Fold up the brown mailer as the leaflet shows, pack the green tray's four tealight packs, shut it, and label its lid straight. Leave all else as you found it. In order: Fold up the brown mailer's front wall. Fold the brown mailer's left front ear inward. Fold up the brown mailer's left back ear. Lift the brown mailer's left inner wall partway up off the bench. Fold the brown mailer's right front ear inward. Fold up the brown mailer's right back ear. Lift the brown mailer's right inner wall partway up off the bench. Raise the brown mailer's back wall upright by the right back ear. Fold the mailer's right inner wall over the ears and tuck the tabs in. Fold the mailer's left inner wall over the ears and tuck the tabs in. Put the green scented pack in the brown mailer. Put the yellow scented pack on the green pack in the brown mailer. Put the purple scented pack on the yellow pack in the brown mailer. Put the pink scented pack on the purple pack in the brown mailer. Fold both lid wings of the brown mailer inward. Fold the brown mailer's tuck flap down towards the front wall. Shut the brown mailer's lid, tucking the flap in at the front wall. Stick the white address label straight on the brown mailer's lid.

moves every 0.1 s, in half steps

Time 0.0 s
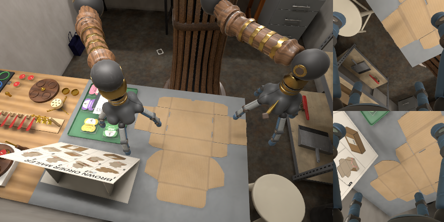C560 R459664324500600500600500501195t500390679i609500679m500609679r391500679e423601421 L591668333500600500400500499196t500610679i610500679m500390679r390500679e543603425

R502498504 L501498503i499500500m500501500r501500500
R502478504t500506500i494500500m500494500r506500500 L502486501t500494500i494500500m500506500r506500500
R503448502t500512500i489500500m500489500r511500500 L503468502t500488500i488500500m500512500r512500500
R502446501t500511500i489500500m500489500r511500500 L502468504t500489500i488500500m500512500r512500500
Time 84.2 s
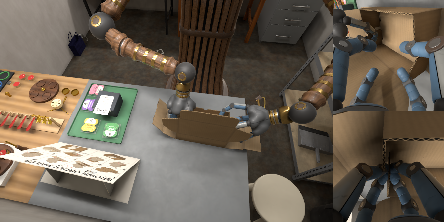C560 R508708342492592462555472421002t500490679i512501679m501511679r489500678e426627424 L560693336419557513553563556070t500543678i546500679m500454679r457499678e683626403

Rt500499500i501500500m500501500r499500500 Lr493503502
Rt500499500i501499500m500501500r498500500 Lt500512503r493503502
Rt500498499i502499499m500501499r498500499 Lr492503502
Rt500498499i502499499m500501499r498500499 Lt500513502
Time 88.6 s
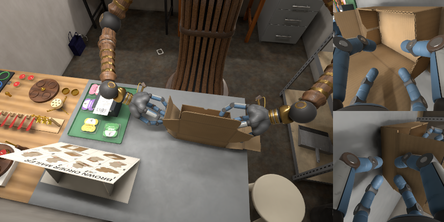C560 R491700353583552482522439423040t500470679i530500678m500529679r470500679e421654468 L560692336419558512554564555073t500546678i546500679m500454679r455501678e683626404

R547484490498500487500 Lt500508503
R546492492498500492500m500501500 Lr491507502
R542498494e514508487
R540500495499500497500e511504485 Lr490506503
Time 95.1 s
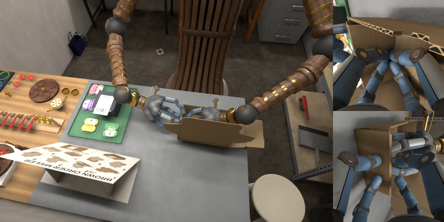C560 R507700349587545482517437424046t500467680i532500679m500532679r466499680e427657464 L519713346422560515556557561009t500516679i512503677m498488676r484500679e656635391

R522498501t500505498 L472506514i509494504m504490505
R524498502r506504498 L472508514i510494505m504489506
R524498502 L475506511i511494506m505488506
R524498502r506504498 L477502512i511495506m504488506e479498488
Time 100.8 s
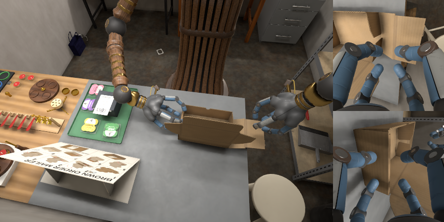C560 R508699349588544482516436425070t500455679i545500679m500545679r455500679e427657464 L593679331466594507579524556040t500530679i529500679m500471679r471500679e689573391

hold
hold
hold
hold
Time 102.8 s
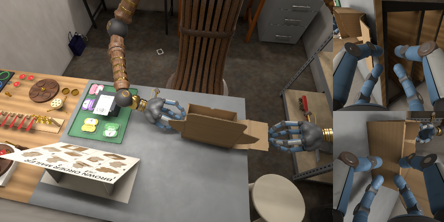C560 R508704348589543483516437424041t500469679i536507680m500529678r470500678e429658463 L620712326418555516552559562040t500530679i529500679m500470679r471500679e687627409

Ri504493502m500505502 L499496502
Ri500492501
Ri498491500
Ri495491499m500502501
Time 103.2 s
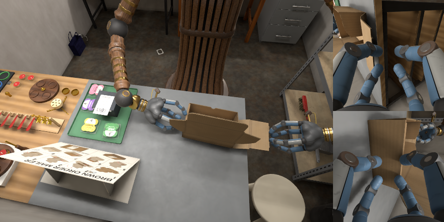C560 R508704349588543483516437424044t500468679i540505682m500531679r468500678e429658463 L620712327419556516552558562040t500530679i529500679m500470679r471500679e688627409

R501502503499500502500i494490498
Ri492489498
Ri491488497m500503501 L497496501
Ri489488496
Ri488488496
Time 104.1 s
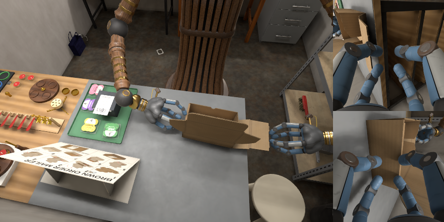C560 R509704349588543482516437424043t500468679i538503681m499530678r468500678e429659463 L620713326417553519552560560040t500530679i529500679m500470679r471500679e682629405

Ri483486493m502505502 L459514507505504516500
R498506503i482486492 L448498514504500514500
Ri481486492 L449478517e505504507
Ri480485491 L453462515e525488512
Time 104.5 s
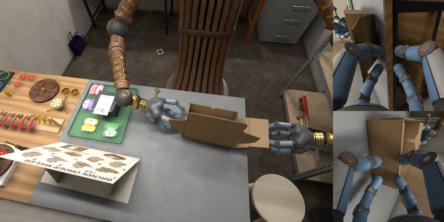C560 R508704349589543482515437424043t500468679i537502681m499531678r468500678e429658463 L609712328413545522548563561040t500530679i529500679m500470679r471500679e678633404

Ri479485490m502505502 L455454514499500497500e529484514
Ri478485490 L454454513498500496500e525484512
Ri478485489 L451458514e517486507
Ri477486489 L448466514e510492503
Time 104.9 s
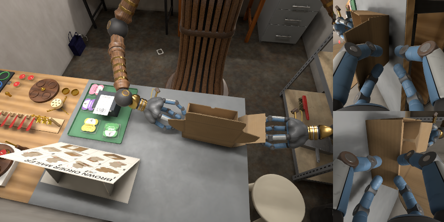C560 R508703349589543482515437424043t500468679i536501680m499531678r468500678e429659463 L599703330414547522550563560040t500530679i529500679m500470679r471500679e684629408

Ri476485489m503506503 L445470515500500500500
Ri476486488 L445474515
Ri475485487 L448478514
Ri474486487m503507503 L453486515e492502493
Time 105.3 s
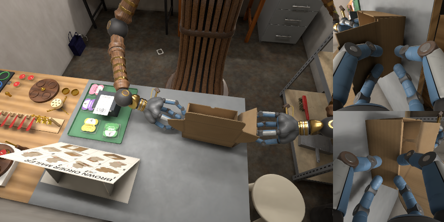C560 R508704349589543482515437424045t500468679i528494677m501532679r468500678e429659464 L587698333415547522550562560040t500530679i529500679m500470679r471500679e686629408

L455494514501500503500e491504492
Ri505506503 L458498513
Ri516509509 L460498514m500499500
Ri518510510m499501501 L465496513498500495500
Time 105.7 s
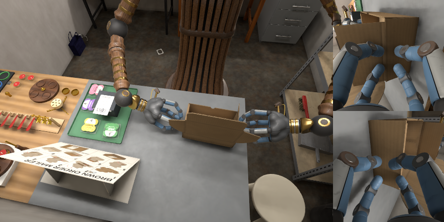C560 R508704349588544482516436425047t500468679i524494675m501534679r468500678e429659464 L579698335414547522549562561037t500530679i527503678m498473677r471500679e685630408

Ri511507505m499501501 L473496510494500483500i503497501m502496501
Rm499501501 L483498506492500473500m502495502e511444469
Rm499500501 L485498506493500468500i505496502m502494503
L484500505491500467500m502494503
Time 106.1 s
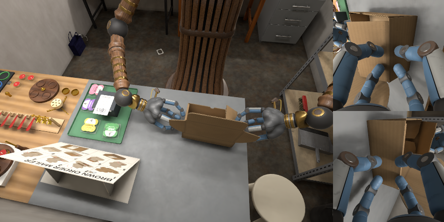C560 R508704349588544482516436425046t500468679i531500679m501534679r468500678e429659464 L577697336425564519561554558038t500530679i528501678m499473677r471500679e687619403

L483504506491500467500i505496502
Rm499499500 L484506507493502468500i505497502m501493503e484426447
L488510505493502468500i504499502m501494503
L491514504492500466500i500501500m500495503
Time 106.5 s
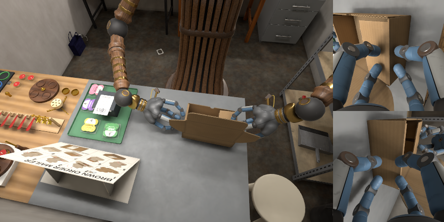C560 R508704349588543482516436425046t500468679i531500679m501534680r468500678e429659464 L575699336440578515571544555042t500530679i532497679m503469679r471500679e686603394

Rm499498500 L493516505492500466500i498503499m498497502
L495514504493500475500i497503499
L499506502495500488500i497504499m498502499
Lm499504498
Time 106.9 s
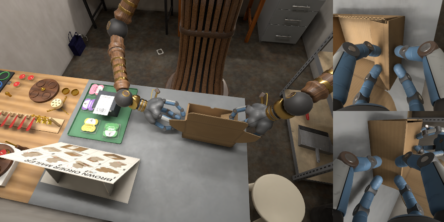C560 R508705349588544482516436425043t500468679i531500679m500531679r468500678e429659463 L574702337454588511578533553044t500530679i531498679m500467680r471501679e681593386

Li497504499r499499500
Li497504500
Rm500501500 Li497504500m500502499
Li497504500
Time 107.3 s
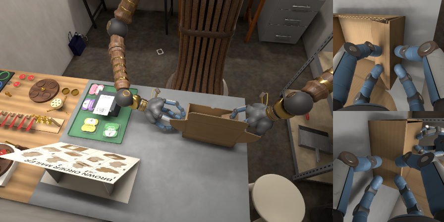C560 R508705349588544482517436425043t500468679i531500679m500531679r468500678e429659463 L574702337454588511578533553041t500530679i530499679m500470679r470501679e681592386

Lm500501500
Rm500502500
Rt500498500i502500500m500504500r498500500 Lr501498500
R496476502
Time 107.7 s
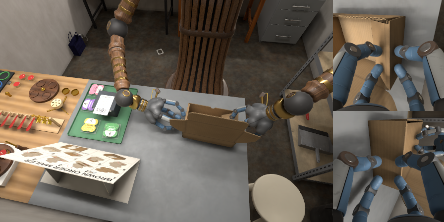C560 R508705349588544482517436425044t500468679i532500679m500531678r468500679e429659463 L574702337454588511578533553041t500530679i530499679m500470679r470501679e680592386

R491450504i502500500m500504501
R494432503e476478498
R501426503m501500500e474476492 Li497504498
R503448502 Lr501497500
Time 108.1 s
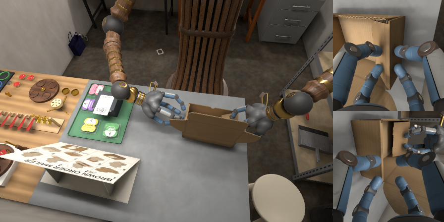C560 R507691349588544482517437425049t500466679i533500679m500535679r466500679e424655464 L574702337454588511578533553040t500530679i530500679m500470679r470501679e680592386

R502480501
R502496501m500499500
hold
R503500502t500502500i499500500m500498500r501500500 Lt500502500i499504499m499498500r499497500
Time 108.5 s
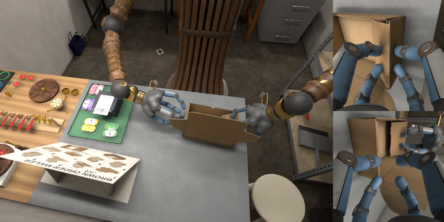C560 R508689349588544482517437425048t500466679i533500679m500534679r466500679e423654464 L574702337455588511578533553041t500530679i530500679m500470679r470500679e681592386

R538498498501502507500t500507500i493500500m500493500r506500500
R582498493503502515500t500512500i488500500m500488500r511500500e503484458 Li500504499m499498500
R609498490504502521500t500512500i488500500m500488500r511500500e503474437 Lm500499500r499497500
R613496491505504524500t500511500i488500500m500488500r512500500e509472427
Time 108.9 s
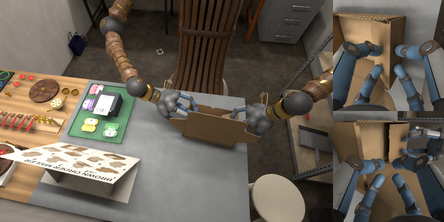C560 R522689347583553483522440423028t500477679i524500679m500525679r475500679e424651456 L574702337455588511578533554044t500532679i531500678m500468679r469499679e680592386

R611502491504504521500t500506500i494500500m500494500r505500500e521476422 Li500504500
R607512489504502518500t500504500i495500500m500495500r505500500e533480422
R601532488500502512500t500503499i496500498m500496498r503500499e547496433 Lr500499500
R591552485t500506497i491500496m500491496r509500496e558512450 Li500504500
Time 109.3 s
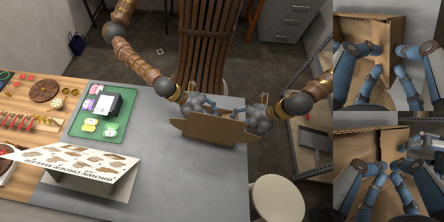C560 R548695344575564483529446421013t500484679i516500679m500516679r482500679e430647440 L574702337454588511578533553044t500532679i531500678m500468679r468498679e680592386

R577566486498502499500t500500499i499500500m500499500r502500500 Lr500500499
R562570487497502494500t500499501 L499500502
R549564491498502492500 Li500503500r500501500
R538554494498502495500t500499501
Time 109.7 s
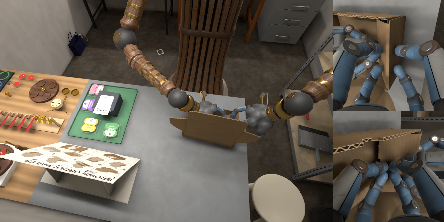C560 R561709341577561483526444421011t500485679i516500679m500516679r484500678e443654437 L575702337454588511578533553044t500532679i532503678m500468679r468499679e680593386

R524534498 L501494503503500511500i500498500
Rt500499500 L503490506507498525500i500497500r501501500e528554536
R504504500m499501500 L507488508508498530500e531568547
R507504499 L507488508507498532500e526576551
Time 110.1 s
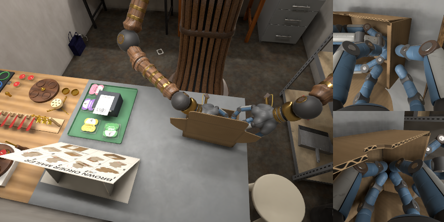C560 R564712340578560482525444421012t500484679i516500679m501515678r484500679e447656436 L576700337440579515571543556045t500532679i532501678m500468679r466501680e686601393

R510506499i501500500 L505492503506498533500r503499499e515582550
R510506499m499502501 L503498502506498533500t500499500e506584547
R512504500 L503500502506500533500r503498499
R513506501i503501501 L503502502509500533500
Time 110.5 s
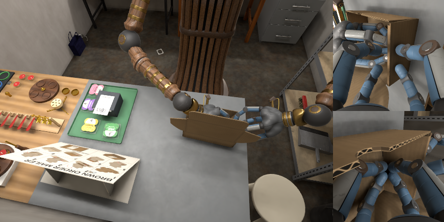C560 R566713340578560481525443421010t500484679i513499677m499513677r484500679e448656435 L577699337423561518558556559046t500533679i532501678m500468679r467502679e689618404

R518506501i504502502m500505503e512494484 L501504503509500533500
R521506500i505502503m500506503 L498504503506500533500t500497500r504497499
R522506498i506503504m501508504 L493504505505500524500t500497499
R523508499i508504505m502510505 L484502507r504496498
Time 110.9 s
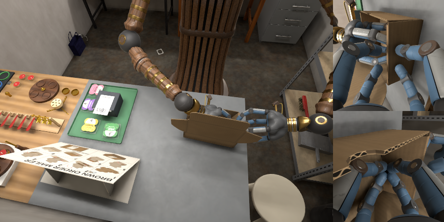C560 R567713339578560481525443421008t500484679i511497675m497511675r483500679e449655434 L579699337413545520547563562045t500533679i532501678m500468679r467501679e685631410

R526508499i509505506m503511506 L477500508t500497499
R530508501i511506507m504513507 L476500510r505497498
R533508503i513506508m504514508 L474498509
R531508502i515506508m504515509 L472498509t500497500r506497499
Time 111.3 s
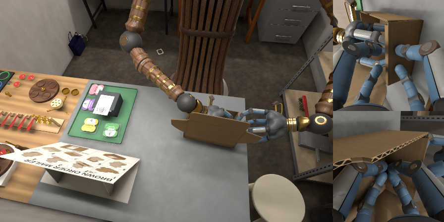C560 R570713338577560481525444421009t500484679i511499676m498512676r484500679e451655432 L579699337413546520547563562045t500532679i532500678m500468679r467501678e685631410

R524506502i515505508m504515508 Lr506496499
Ri516506508m505516508 L475500511
Ri517506508m505517508 L474508513e484510491
Ri519506508m506518508 L474518513t500497499r506495499
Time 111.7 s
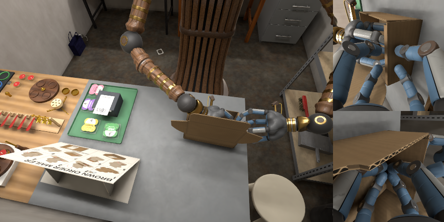C560 R570713338577560481525443421009t500484679i511499677m498512677r484500679e451656432 L579700336413546519547563562043t500530679i532500678m500468679r469499678e685631410

R520504505500498500500i520506508m506519508 L475524511
Ri521506508m506520508 L474528513
Ri522506509m507520509 L473522515t500501501r499500503
Ri523507509m507521509 Lt500502501i498501500r496501504
